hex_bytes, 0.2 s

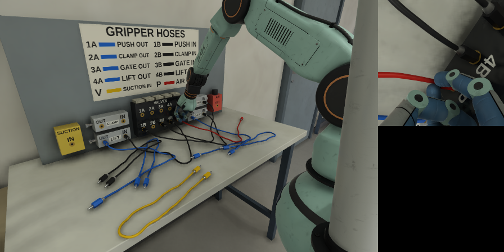R -41 348 954, -29 90 33, -57 -44 69, 16, tips 0 28 99, 8 -5 143, -10 -5 143. Base. Camera 413, 0 37 93, 100 1 0

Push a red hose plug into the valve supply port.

8138127F7800800800FD8800800800800800800800800800800800800
